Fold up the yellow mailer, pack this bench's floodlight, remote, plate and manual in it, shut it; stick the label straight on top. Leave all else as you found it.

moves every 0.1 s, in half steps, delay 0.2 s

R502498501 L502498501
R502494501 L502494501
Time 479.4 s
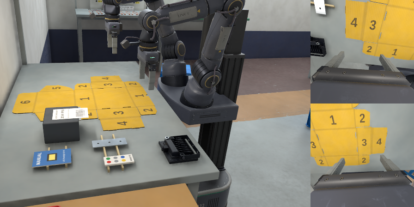C525 R455586585500600500469500595110e497523651 L498597508500600500469500595110e570520532

R502484501e500486500 L501484503e498486499
R501472503e500470500 L501470503e498470499
R501460503e500460500 L502460501e500460500
R502448501e500458500 L502450501e500458500
R502446501e500458500 L501446503e502458501
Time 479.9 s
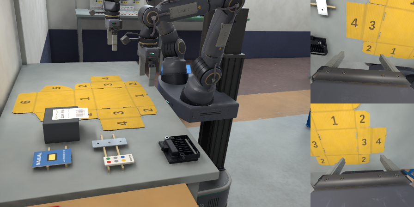C525 R455580585500600500469500595110e498518651 L498591508500600500469500595110e570515532

R503452504e500458500 L502452501e500458500
R501458503e500460500 L502458501e500458500
R502460501e500460500 L502458501e500458500
R502460501e500458500 L501458503e498458499
R501458503e500458500 L501458503e500458500
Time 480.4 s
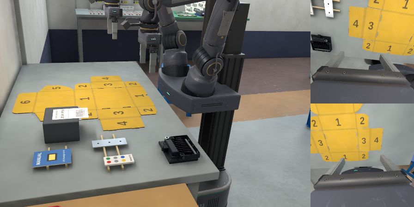C525 R455567585500600500469500595110e498506651 L498578508500600500469500595110e571504532

R501454503e500458500 L501456503e500458500
R502458501e500460500 L502456501e500458500
R502460501e498460499 L502460501e498460499
R501464503e498460499 L501462503e498460499
R501470503e497460501 L502470501e497460498
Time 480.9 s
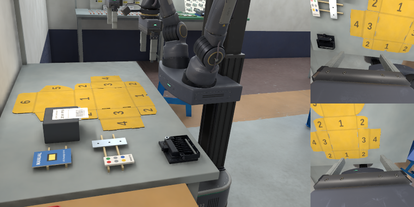C525 R455556585500600500469500595110e498495651 L498567508500600500469500595110e571492532

R503480502e497472501 L502482501e498470499
R503492502e500488500
L503498504
hold
hold
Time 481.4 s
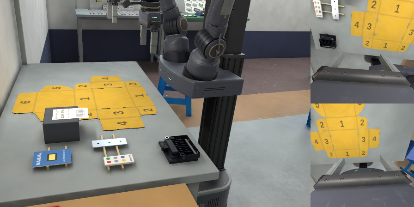C525 R455552585500600500469500595110e497489651 L498563508500600500469500595110e570487532

hold
B500503499
B502514498
B505529495
B507543493
B508551492
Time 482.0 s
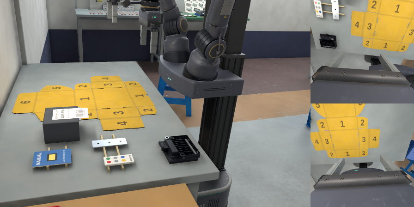C525 R456552583500600500469500595110e499489645 L498562505500600500469500595110e571487526

B508554492
B508548492
B506538494
B504523496
hold
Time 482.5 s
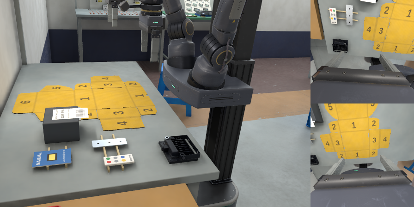C525 R459552558500600500472500596110e504489621 L499563479500600501472499596110e572487500

hold
hold
hold
hold
hold
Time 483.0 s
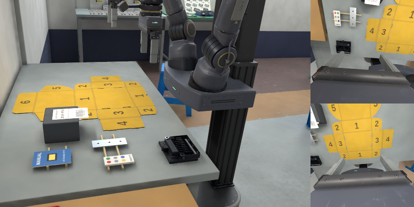C525 R459552556500600500473500596110e504489620 L499563477500600500473500596110e572487498

hold
R489522512500500500495 L483518511500500500495
R473548522498500499486 L460538520502500501487
R459570533 L440556530
R453580539496500500486 L433564535502500501486
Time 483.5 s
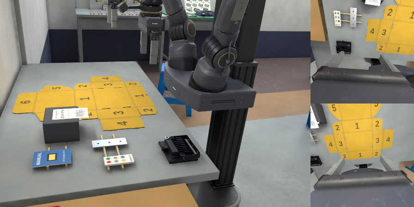C525 R458555557500600500472500596109e503490620 L496566478500600501472499596109e568487497

R452584541 L430568536
R453584539497500501492 L431568534504500502492
R453586539498500499500 L430568536
R453586539496500498492 L428568535503500504492
R453582539 L431568534
